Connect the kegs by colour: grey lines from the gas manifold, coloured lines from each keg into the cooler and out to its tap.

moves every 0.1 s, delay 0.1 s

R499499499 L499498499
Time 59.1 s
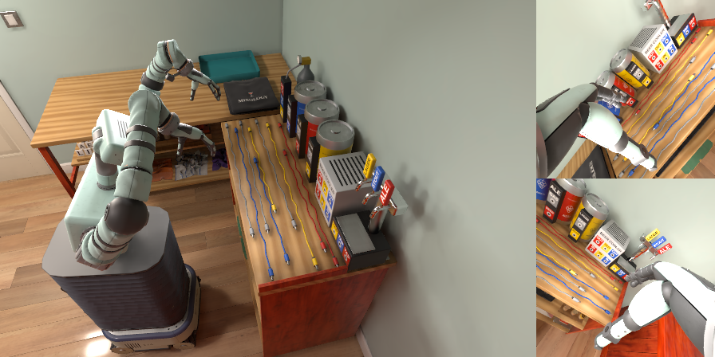C546 R446666440500600500600500505080t513490603i518589604m503590605e418650369 L442674526500600500400500495081t513510603i520411604m505410605e381678566

hold
Li501500500
Lm501500500
Li502500500m502500500
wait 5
L499500498
L502504499501499500500
L508512502502497501500
L514521504502496501500
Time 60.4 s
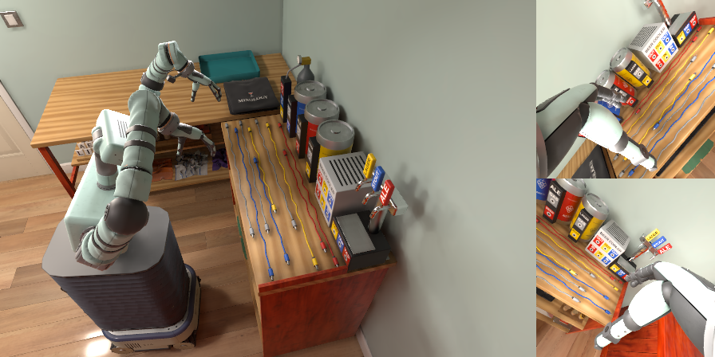C546 R446666440500600500600500505080t513490603i518589604m503590605e418650369 L444677526499600501400499492081t513510603i520411604m505410605e381679566

L518530505503496501500
L521537507505495501500e507512504
L521544508506495501500e508515505
L520550509507496501500e504514505
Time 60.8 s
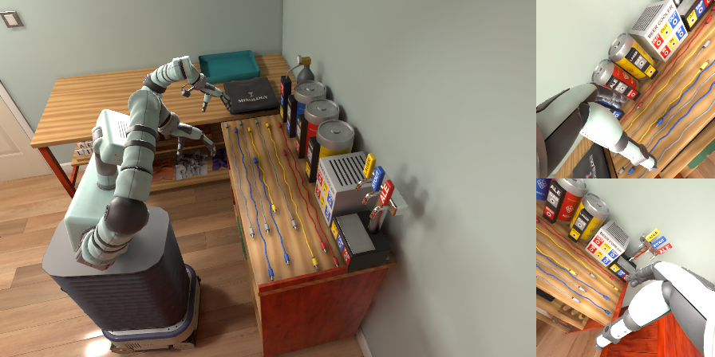C546 R446666440500600500600500505080t513490603i518589604m503590605e418650369 L453694530497600508401498485081t513510603i520411604m505410605e383684568

L516554510508497500500e501514505
R498498498 L512555509508499500500e500515506
L507554507508502500500e499514505
L503553506508504500500e496512505
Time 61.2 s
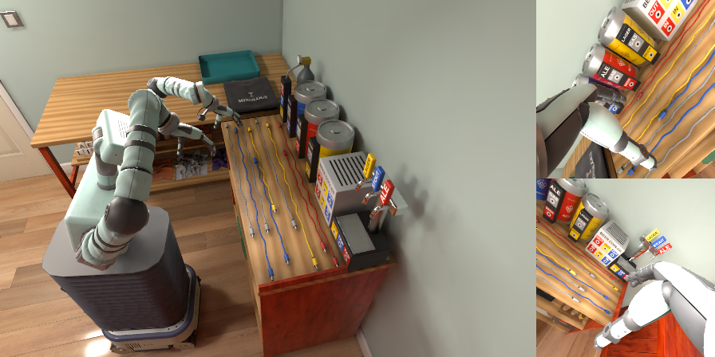C546 R446665440500600500600500505080t513490603i518589604m503590605e418650369 L459718535496598520401500484081t513510603i520411604m505410605e383690570

L499548504507505500500e497511504
L496542501506506500500e497509503
L493535499505506501500e498507502
L493527499504505501500e498506502
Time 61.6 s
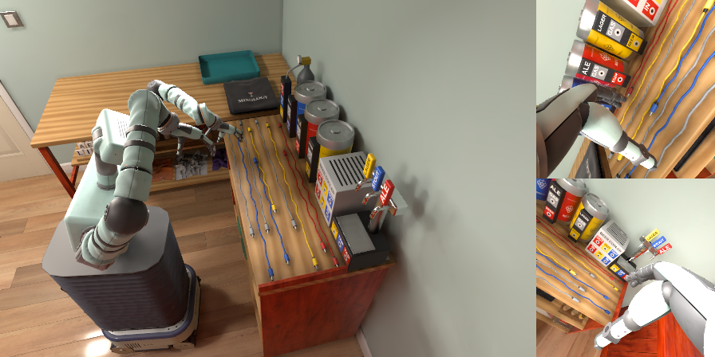C546 R446666440500600500600500505080t513490603i518589604m503590605e418650369 L458738536498596530400500493081t513510603i520411604m505410605e380693572

L494518498502504500500
L496510498501503500500
hold
hold
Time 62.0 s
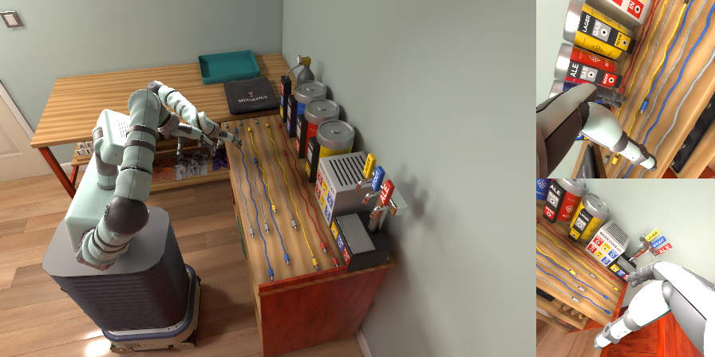C546 R446665440500600500600500505080t513490603i518589604m503590605e418650369 L457744536499595532400500497081t513510603i520411604m505410605e379694572

hold
hold
hold
L498497498
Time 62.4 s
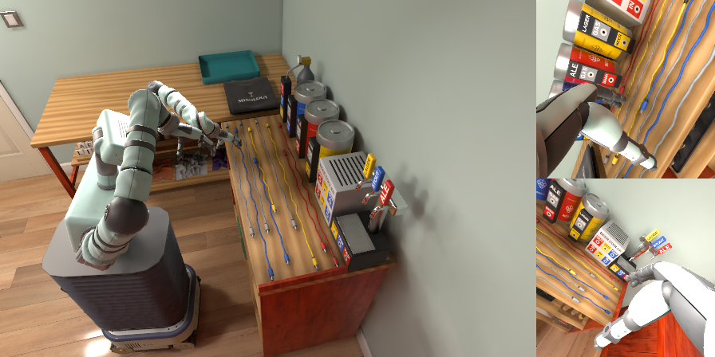C546 R446665440500600500600500505080t513490603i518589604m503590605e418650369 L457744536499595532400500497081t513510603i520411604m505410605e379694572

hold
hold
hold
L499498499
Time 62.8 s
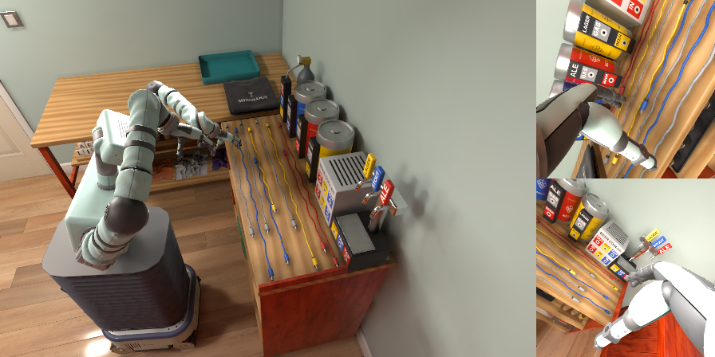C546 R446665440500600500600500505080t513490603i518589604m503590605e418650369 L457743536499595532400500497081t513510603i520411604m505410605e379694572

Ri501500500
Rm501500500
Ri502500500m502500500
hold
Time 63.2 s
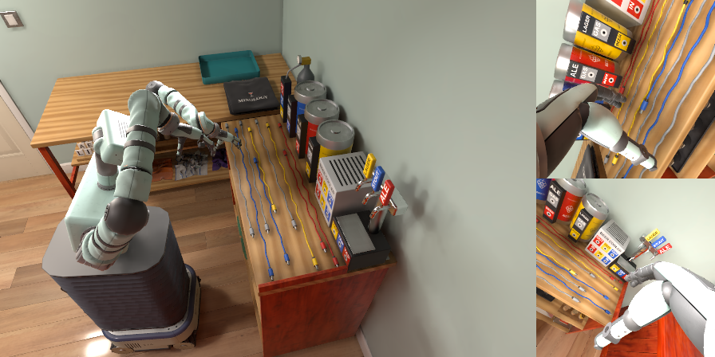C546 R446665440500600500600500505080t513490603i519589604m504590605e418650369 L457743536499595532400500497081t513510603i520411604m505410605e379694572

hold
hold
hold
hold
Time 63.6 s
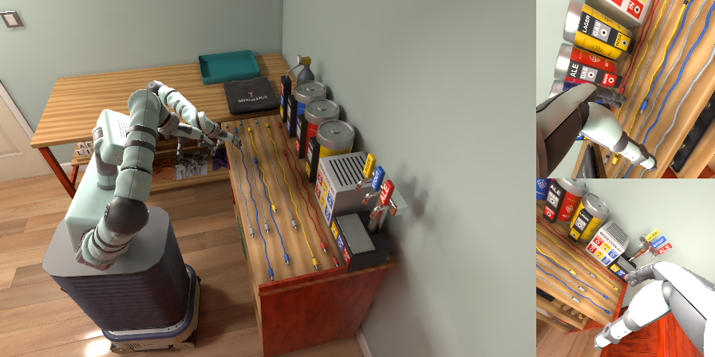C546 R446665440500600500600500505080t513490603i520589604m505590605e418650369 L457743536499595532400500497081t513510603i520411604m505410605e379694572

R499499499
R499501501502500500500
R499503504504500502500e503502499
R499506507506500503500e503502499
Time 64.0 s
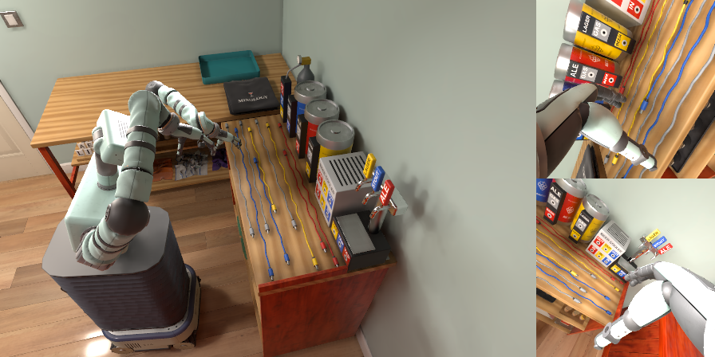C546 R446666441499600503600501505080t513490603i520589604m505590605e418651369 L457743536499595532400500497081t513510603i520411604m505410605e379694572

R498508510509500504500e504503498
R496511514512500507500e506505498
R494512518514501509500e507506498
R492513522518502512500e507507497
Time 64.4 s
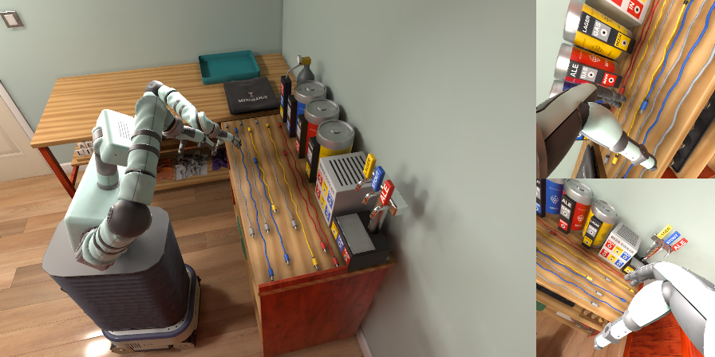C546 R445672448489598519599510505080t513490603i520589604m505590605e420652368 L457743536499595532400500497081t513510603i520411604m505410605e379694572

R488514526521504517500e508508496
R484513528524506522500e509509495
R480509530527509528500e509509494
R477504530529512534500e510511493
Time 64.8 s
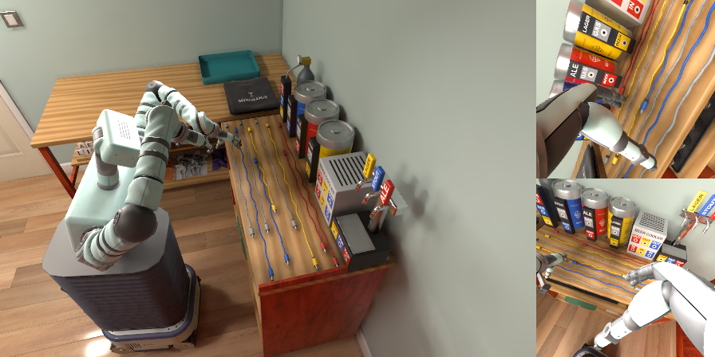C546 R438677462465577554592539505080t513490603i520589604m505590605e423655366 L457743536499595532400500497081t513510603i520411604m505410605e379694572

R477498530530516541500e510512493 L499498499
R480491528529520548500e510512493
R486484524528523555500e510513492
R496480519527526562500e510514491
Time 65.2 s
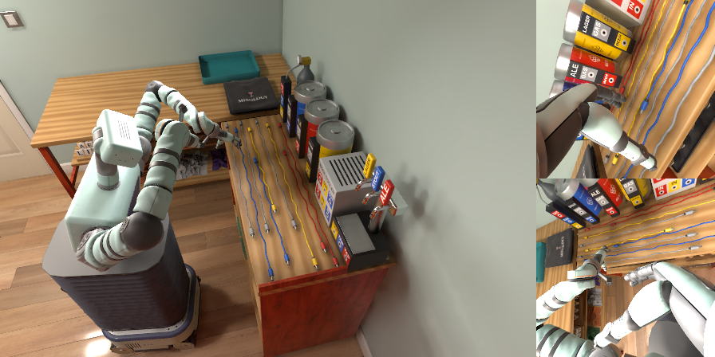C546 R430672477455512588548587512080t513490603i520589604m505590605e427660363 L457743536499595532400500497081t513510603i520411604m505410605e379694572

R509479514525528567500e511515491
R523482507523529572500e511516492
R536490500522531576500
R547501493521532578500
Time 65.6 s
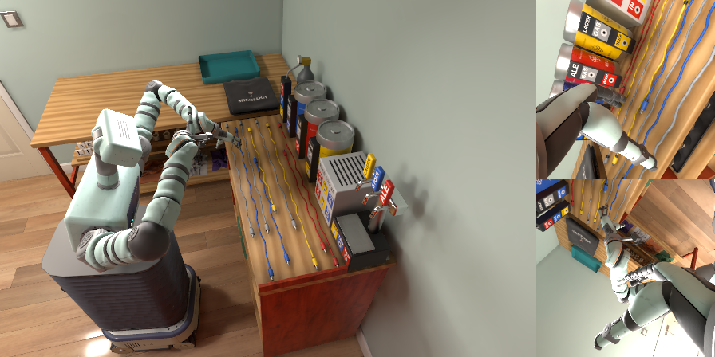C546 R441663481519459589460580546080t513490603i520589604m505590605e430665359 L457743536499595532400500497081t513510603i520411604m505410605e379694572

R553515485521532578500
R555530476521534577500e509517491
R552544468520536573500e506514492
R545555462520537568500e505513492
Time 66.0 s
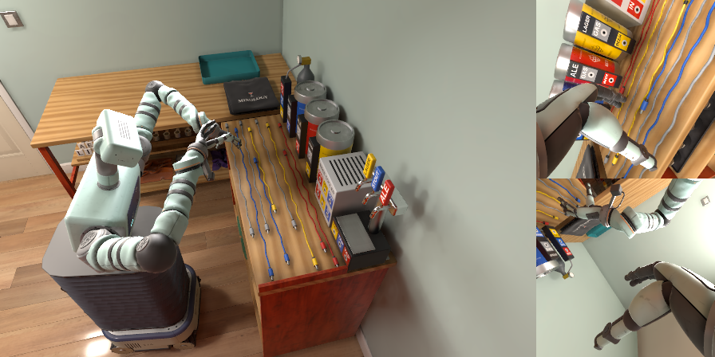C546 R467678470587503549451493587080t513490603i520589604m505590605e433672355 L457743536499595532400500497081t513510603i520411604m505410605e379694572

R536563456519540562500e505513493
R525565452517542555500e504511493
R513565449514542548500e504512493
R503562447511542541500e503510495
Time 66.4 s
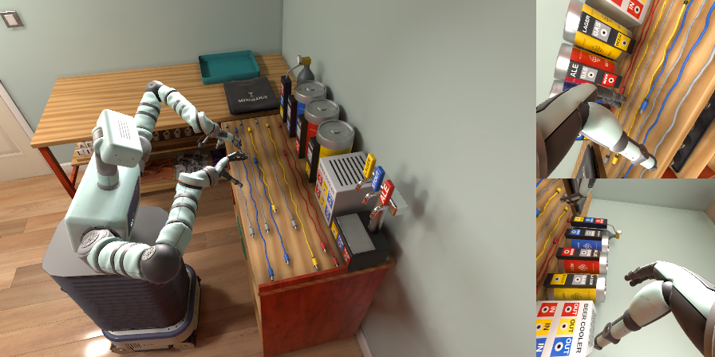C546 R479713445568574503542458580080t513490603i520589604m505590605e435678352 L457743536499595532400500497081t513510603i520411604m505410605e379694572

R494555448507541533500e503509495
R488548450504538527500e503510495
R485540454501534521500e503509497
R484532458499531516500e503508498
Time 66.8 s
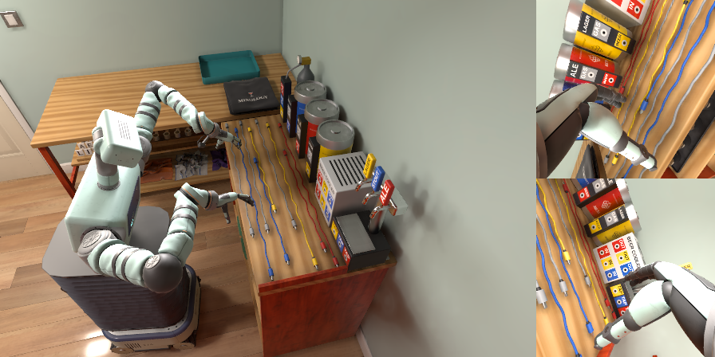C546 R472734423531593481589479540080t513490603i520589604m505590605e435682349 L457743536499595532400500497081t513510603i520411604m505410605e379694572

R483525463498526512500e502507499
R484518469497521509500e501505498
R487513475496517506500e502504500
R489509481496513505500e502503500
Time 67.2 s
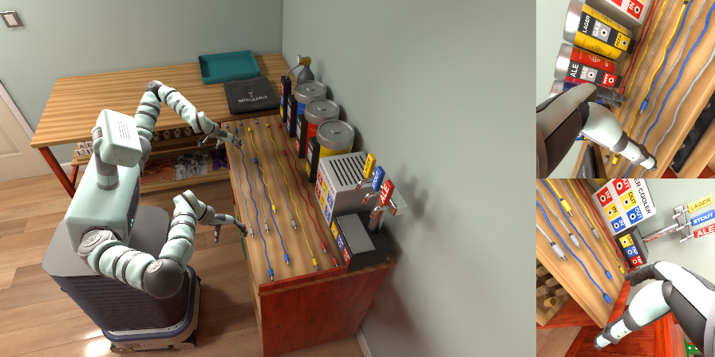C546 R466742411513595472599490514080t513490603i520589604m505590605e436684347 L457743536499595532400500497081t513510603i520411604m505410605e379694572

R492505487497509503500e502503499
R495502492498505501500
hold
hold
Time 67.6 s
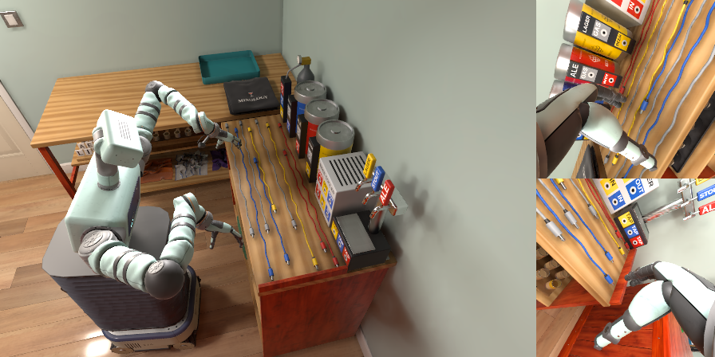C546 R463744408508595468600494506080t513490603i520589604m505590605e436684347 L457743536499595532400500497081t513510603i520411604m505410605e379694572

hold
hold
hold
R498498499
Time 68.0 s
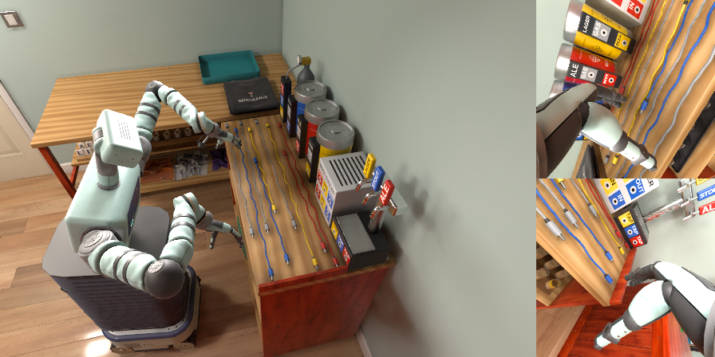C546 R463744408508594468600494506080t513490603i520589604m505590605e436684347 L457743536499595532400500497081t513510603i520411604m505410605e379694572

hold
R499498499
hold
hold
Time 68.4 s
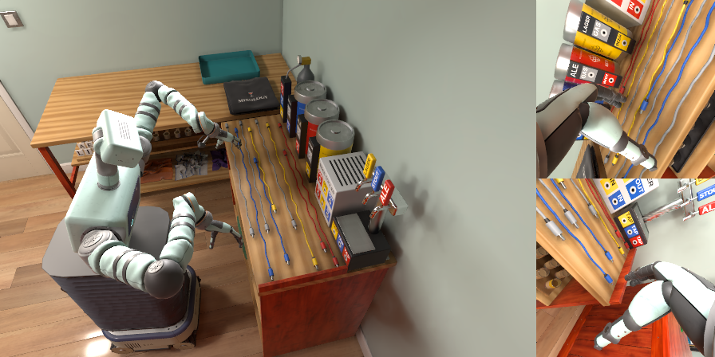C546 R463743408508595468600494506080t513490603i520589604m505590605e436684347 L457743536499595532400500497081t513510603i520411604m505410605e379694572

R499498499
R498495499 L498494499
R498488499e495487501 L498488499e502495501
R498481499e492477502 L498481499e502490501
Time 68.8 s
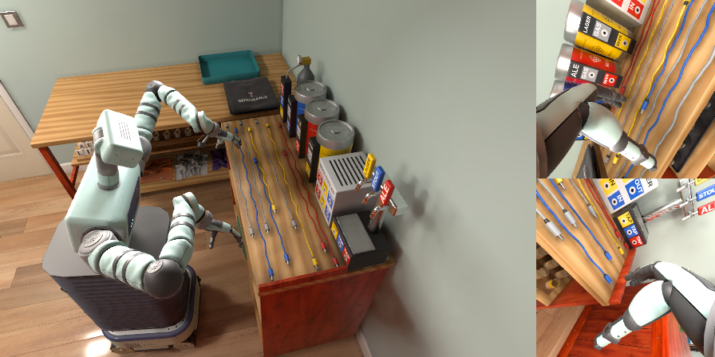C546 R463740407508594468600494506080t513490603i520589604m505590605e434682347 L457740536499595532400500497081t513510603i520411604m505410605e379693572

R497476500501500499500e491473502 L497476500500500499500e501486501
R497474500e491474501 L497473499e502486501
R499473499e491473501 L499472499e503484500
R499476499e492475502 L500476499e503485500
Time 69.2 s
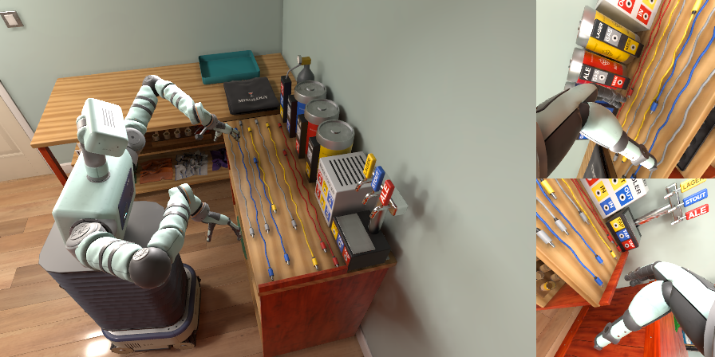C546 R462730408509595469600493506080t513490603i520589604m505590605e430668348 L456730536500595532400501497081t513510603i520411604m505410605e378685572

R500477499e493476502 L500477499e502485500
R500478499e494478502 L500478499e502485499
R499478499e494478502 L499477499e502484499
R499477499e494478501 L499476499e502484499
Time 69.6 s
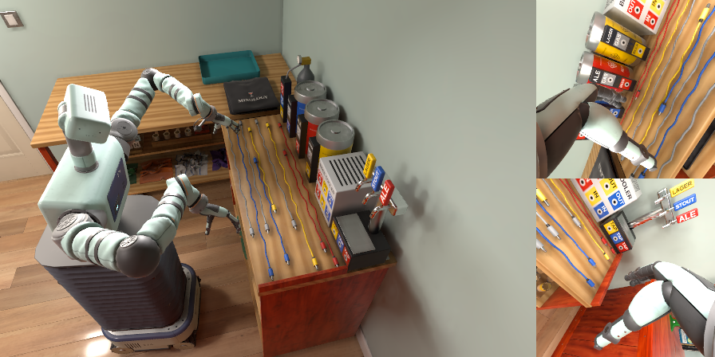C546 R463720408508595469600493506080t513490603i520589604m505590605e426657348 L456720536500595532400501497081t513510603i520411604m505410605e378678572

R499477499e494478502 L499477499e502484499
R499478499500500500500e495479502 L500478499e502484499
R499479499e496480502 L500479500e502484498
R500480499e496480502 L500479499e502484498
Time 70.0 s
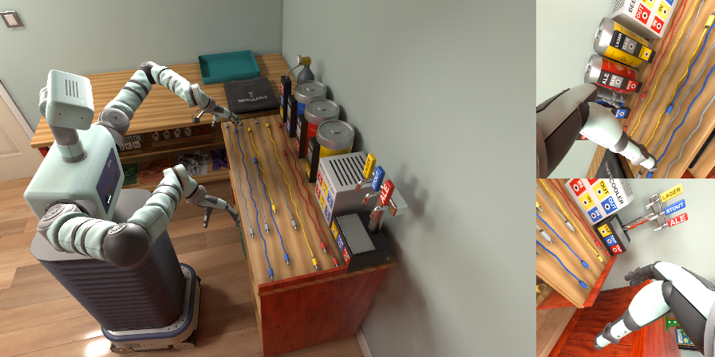C546 R463710408508595469600493506080t513490603i520589604m505590605e424647349 L456710536500595532400501497081t513510603i520411604m505410605e378670572

R500481499e496480502 L500480499e502484498
R500486499e498484502 L499486499e502487498
R500492499500500501500e500491503 L499493499500500501500e501494498
R499498499
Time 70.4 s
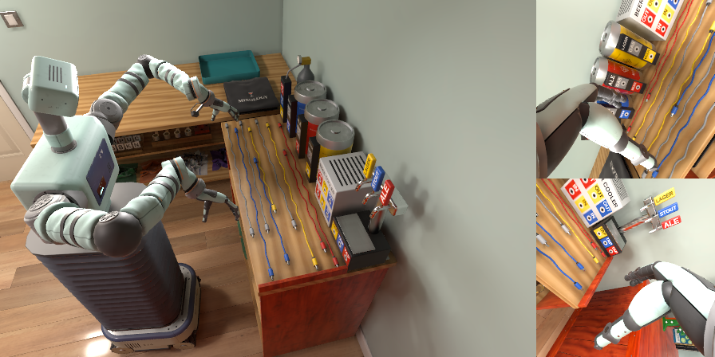C546 R463705408508595468600494506080t513490603i520589604m505590605e422640350 L456705536499595532400500497081t513510603i520411604m505410605e378664571

hold
hold
hold
hold
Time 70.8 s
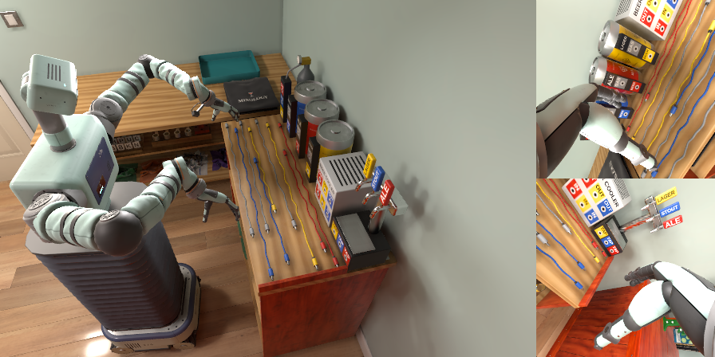C546 R463705407507595468600494506080t513490603i520589604m505590605e422640350 L457705536499595532400500497081t513510603i520411604m505410605e378664571

R498497499 B502501501
B508506503
B517514507
B526522512
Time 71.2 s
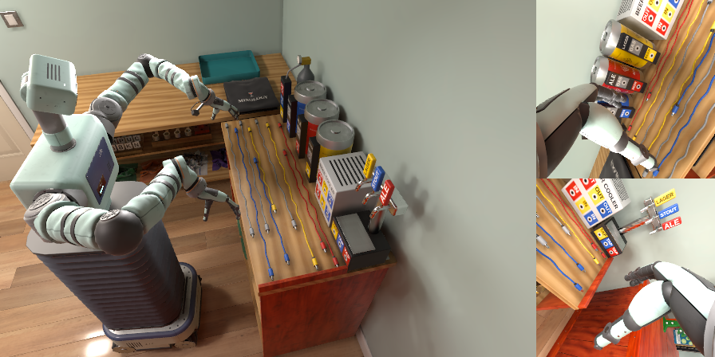C546 R466705410508595469600494507080t513490603i520589604m505590605e427640354 L458704538499595532400500496081t513510603i520411604m505410605e381664575

B534529515
B540534517
B545538520
B548540521
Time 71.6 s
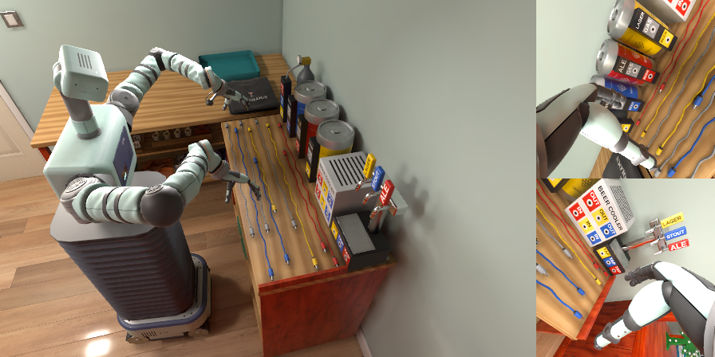C546 R485705434509595469599494512080t513490603i520589604m505590605e448640374 L470705561497595531400500490081t513510603i520411604m505410605e390664592

B548541521
B547540521
B544537520
B540533518
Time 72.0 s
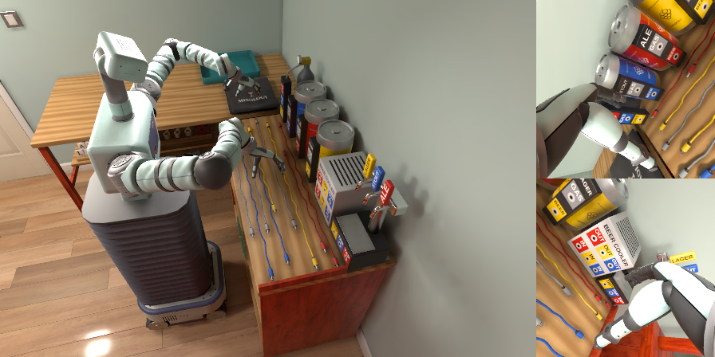C546 R505705462511595469598494518080t513490603i520589604m505590605e471640399 L482705588495595531401500484081t513510603i520411604m505410605e399664613

B534528515
B526522511
B517515507
B508506504
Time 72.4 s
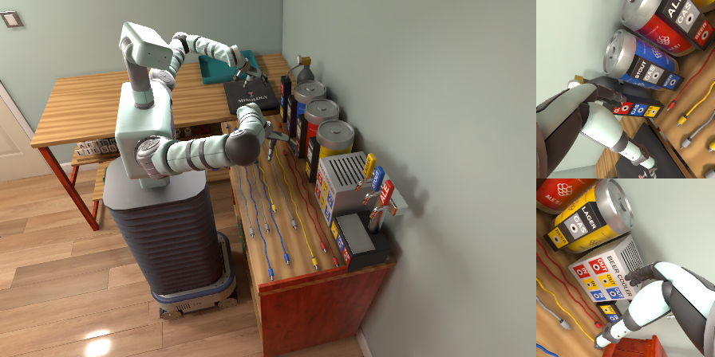C546 R515705479512595470597495522080t513490603i520589604m505590605e484640414 L488705604493595531402499481081t513510603i520411604m505410605e404664626

hold
hold
hold
hold
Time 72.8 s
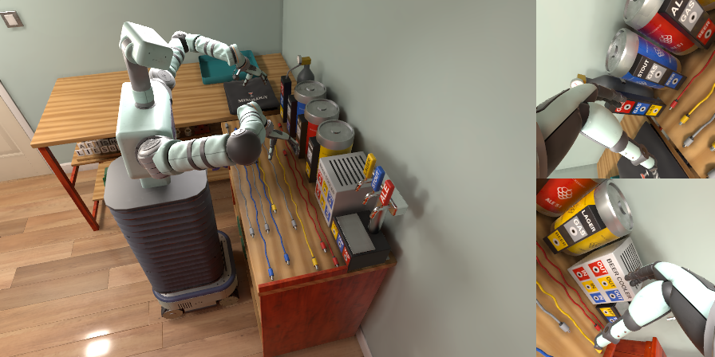C546 R514705478513595470597494522080t513490603i520589604m505590605e484640415 L487704603494595531402500480081t513510603i520411604m505410605e404664626

hold
R501499502
hold
hold
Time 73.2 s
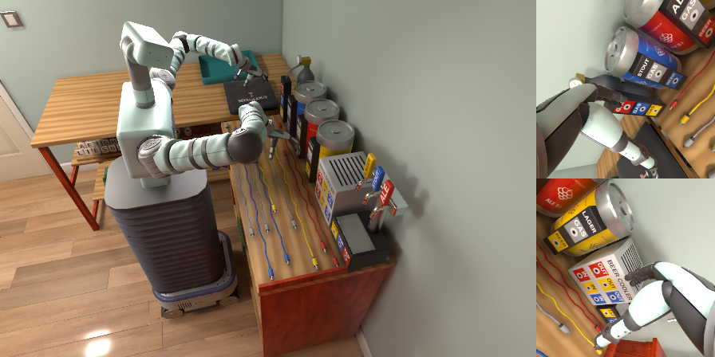C546 R515705479512595470597494522080t513490603i520589604m505590605e485640415 L488705604493595531402500480081t513510603i520411604m505410605e404664626

hold
R492498495t500501500i500496501m500498500 Lt500499500i500504501m500502500
R486499493t500507501i500490501m500493500 Lt500493501i500510501m500507500
R480500490t500512501i500486501m500488500 Lt500488501i500514501m500512500
